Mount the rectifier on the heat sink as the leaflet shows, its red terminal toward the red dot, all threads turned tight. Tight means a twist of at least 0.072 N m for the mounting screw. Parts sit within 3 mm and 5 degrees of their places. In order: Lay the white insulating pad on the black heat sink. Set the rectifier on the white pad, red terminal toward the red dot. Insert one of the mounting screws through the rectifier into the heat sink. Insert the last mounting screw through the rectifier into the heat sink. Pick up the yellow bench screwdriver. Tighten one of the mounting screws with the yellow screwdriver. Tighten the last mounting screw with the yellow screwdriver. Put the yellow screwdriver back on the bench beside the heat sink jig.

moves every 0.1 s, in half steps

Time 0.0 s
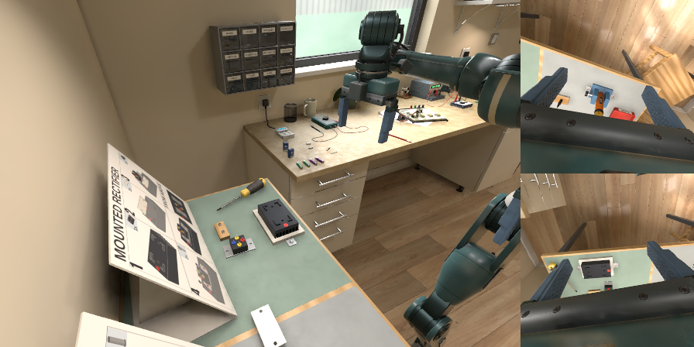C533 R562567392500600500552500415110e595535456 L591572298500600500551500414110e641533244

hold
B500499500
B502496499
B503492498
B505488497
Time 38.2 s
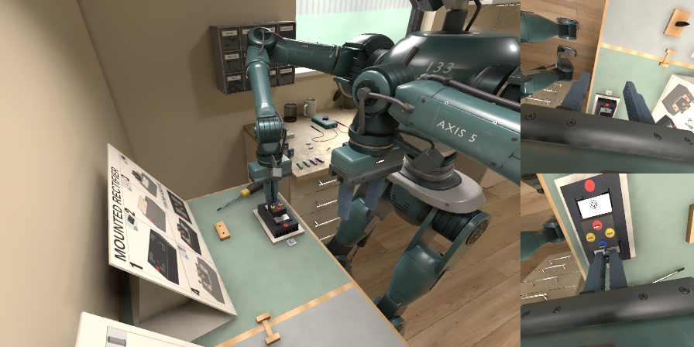C533 R507619396500600500408500460008e504523459 L545581338500600500408500461050e591540280

R502508500e497520505
R500506500e497518507
R500506500e498512500
R500506500
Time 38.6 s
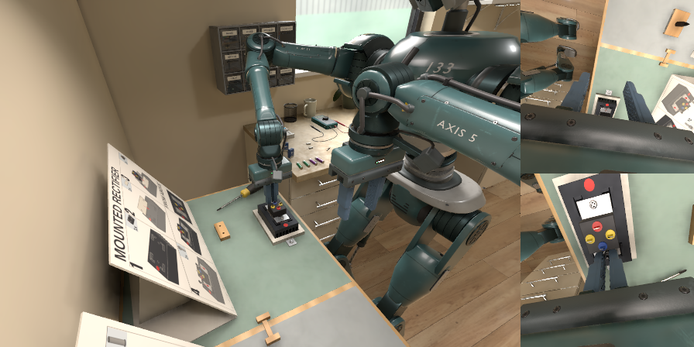C533 R507620396500600500408500460008e503527460 L545581338500600500408500461050e591540280

hold
R500502500
hold
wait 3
R500502500
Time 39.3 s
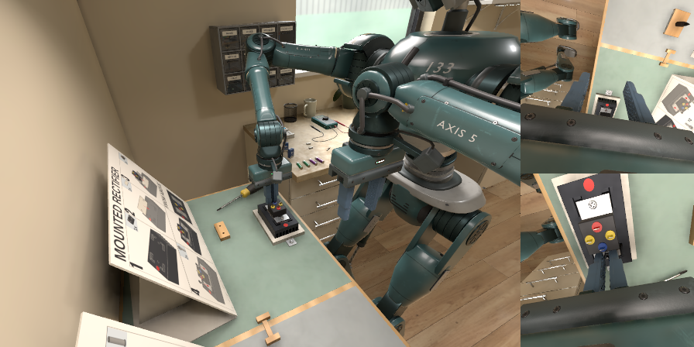C533 R507621396500600500408500460008e503527460 L545581338500600500408500461050e591540280

R500506500
R500508500
R500506500
hold
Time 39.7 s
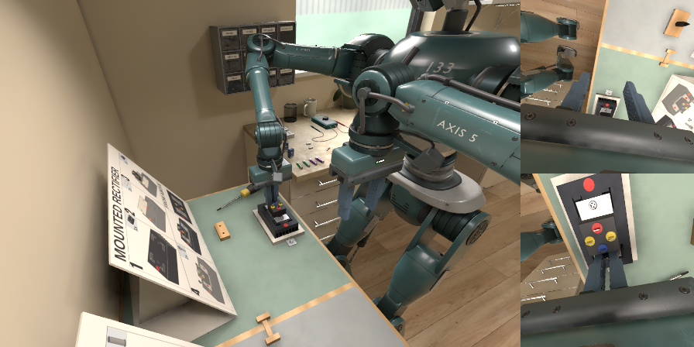C533 R507622396500600500408500460008e503528460 L545581338500600500408500461050e591540280

hold
R500504500500500500512
hold
hold
hold
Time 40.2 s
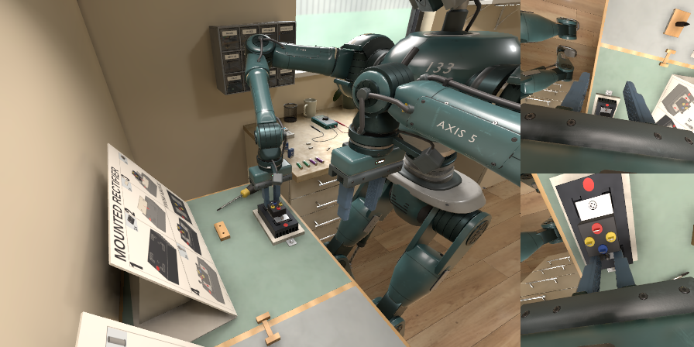C533 R507622396500600500408500460020e503528460 L545581338500600500408500461050e591540280

R500500500
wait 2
R500492500
R500480500
R500464502500496500500
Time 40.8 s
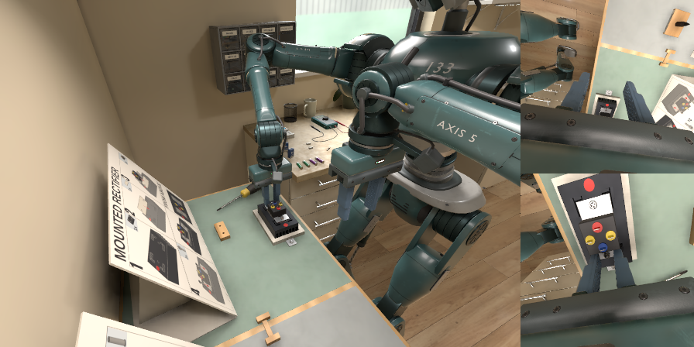C533 R507620396500600500408500460020e503527461 L545581338500600500408500461050e591540280

R499454504500492500530
R494456509500478500500
R489464518502462500500
R485478527500448500500
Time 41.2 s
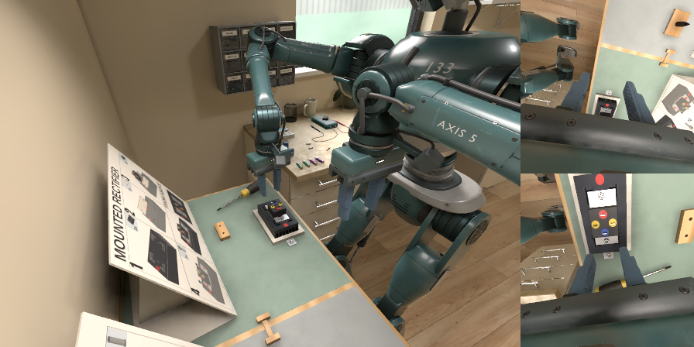C533 R506611398500600500417500445040e505523465 L545581338500600500408500461050e591540280

R480490534500436500500
R477496541500432500500e507502541
R477500543500430500500e509500541
R477500543500428500500
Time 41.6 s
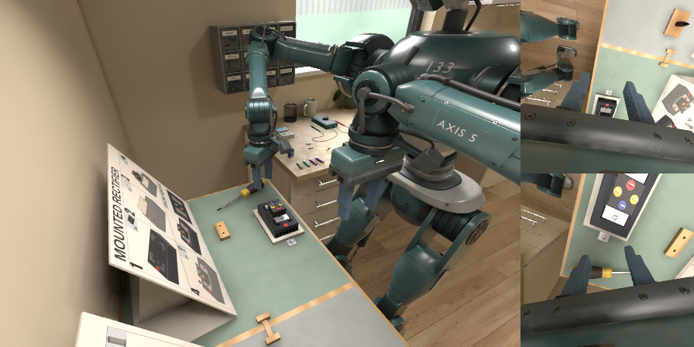C533 R501609407500600500454500411050e507523475 L545581338500600500408500461050e591540280

R477500541500430500500
R475500541500430500500
R475500543500430500500
R477500543500430500500e515502536
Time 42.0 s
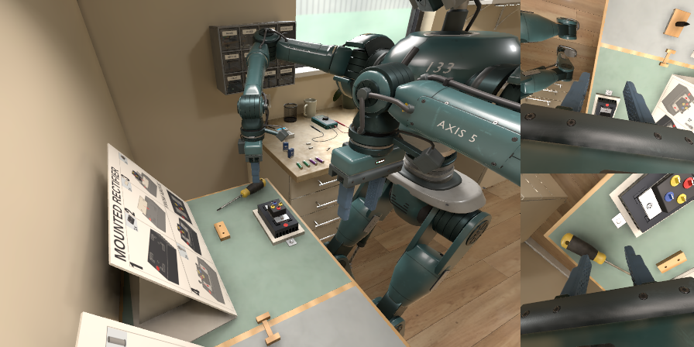C533 R495609416500600500506500400050e509525484 L545581338500600500408500461050e591540280

R476504539500430500500
R480510534500434500500
R483518529500438500500
R488530522500450500500
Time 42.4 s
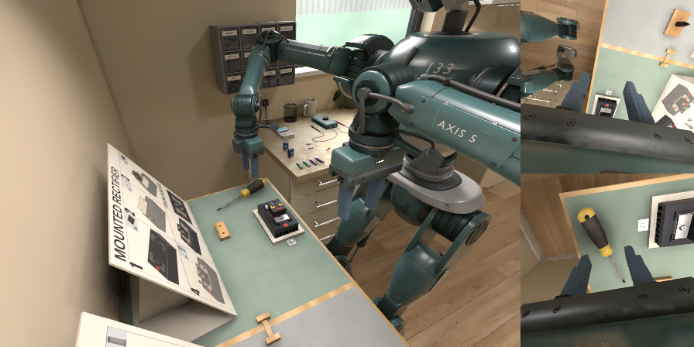C533 R492611423500600500549500413050e512527490 L545581338500600500408500461050e591540280

R492536514500466500500e500528510
R497530505500482500500e496528501
R498520502
R500510500
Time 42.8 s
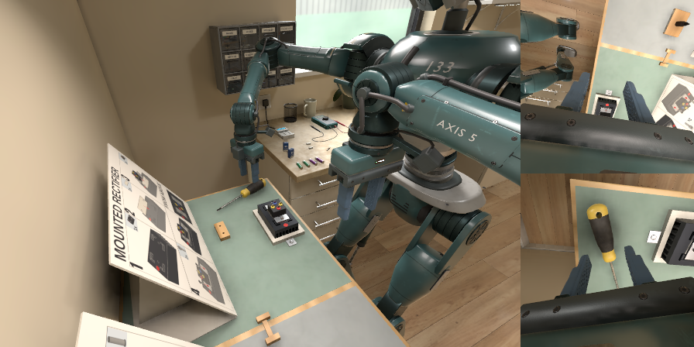C533 R490618426500600500567500426050e511532491 L545581338500600500408500461050e591540280

hold
R500500500
hold
R500500500
R498506500
R498514498
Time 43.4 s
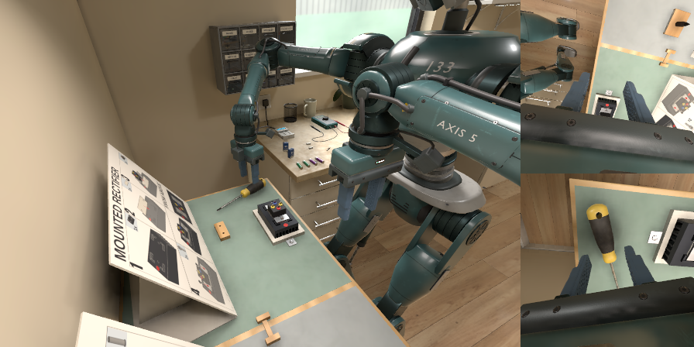C533 R490619426500600500567500426050e511533491 L545581338500600500408500461050e591540280

R496526499
R494536499
R496536499
R498532498
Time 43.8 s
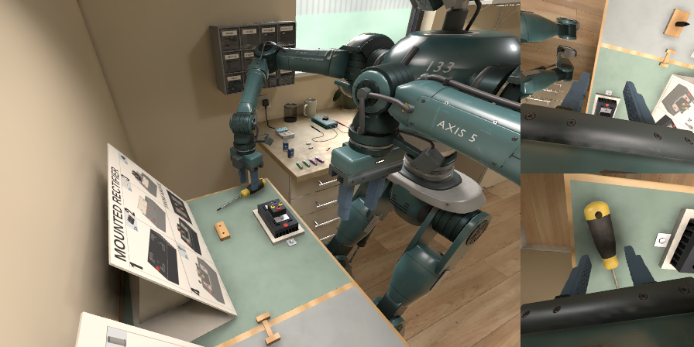C533 R489625426500600500567500426050e510536489 L545581338500600500408500461050e591540280

R500530500
R500528500
R500520500
R500512500
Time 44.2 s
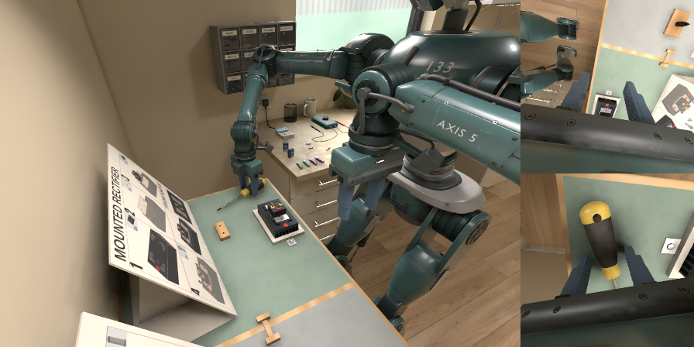C533 R489632426500600500567500426050e509539487 L545581338500600500408500461050e591540280

R500506500
R500502500
hold
R500500500500500500492
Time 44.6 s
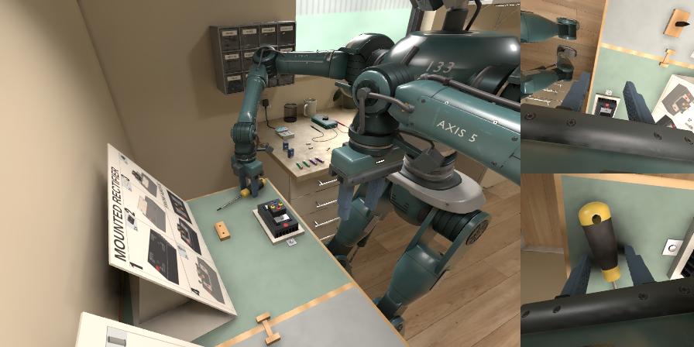C533 R489633426500600500567500426050e509539487 L545581338500600500408500461050e591540280

hold
R500500500500500500492
R500500500500500500492
R500500500500500500492
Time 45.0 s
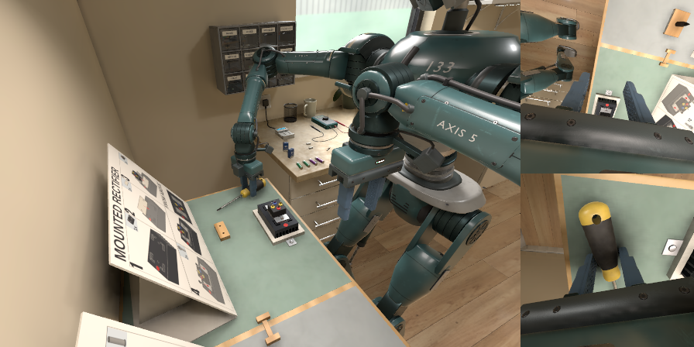C533 R489633426500600500567500426034e509539487 L545581338500600500408500461050e591540280

R500500500500500500492
hold
hold
R500500500500500500492
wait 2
R500490500
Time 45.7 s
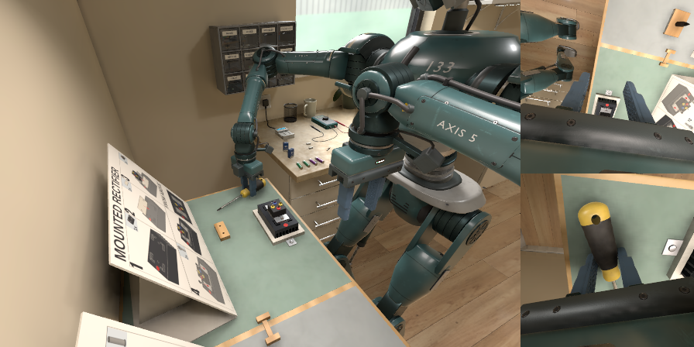C533 R489632426500600500567500426030e509539487 L545581338500600500408500461050e591540280

R500478500
R500462500
R500450500500502500500 L498500502500500500512
R504446499497512494500e508474513 L494496513504498501500
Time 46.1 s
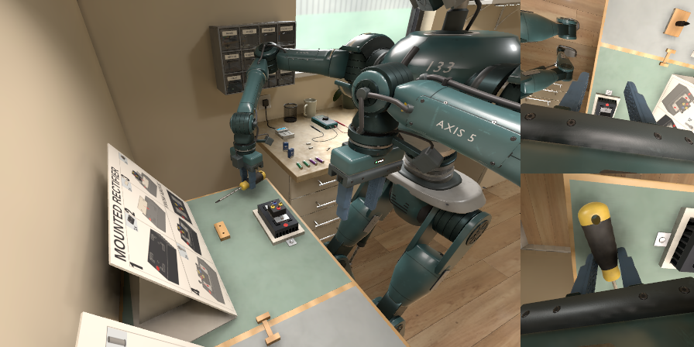C533 R489623426501600499566499425030e510536489 L545581339500600500408500461057e591540280

R508446497494526487500 L487494531507496505500
R513448496490542479500 L473488556514494508500
R515452495487554474500 L461482578520492511500
R515454493485560474500 L456480593523492514500
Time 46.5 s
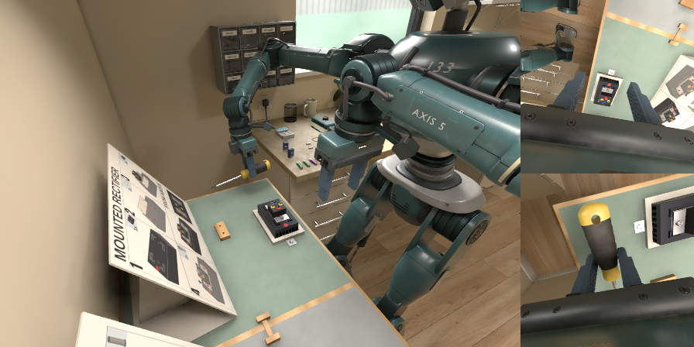C533 R491613425513599490540486410030e513533494 L539578350494599510410499457062e584540284

R515454491485560472500 L453480600523492516500
R517454491487560470500 L452478598525490514500
R515454491488560468500 L454478596525490514500e452500537
R517452491490560465500e518498523 L454478596525490516500
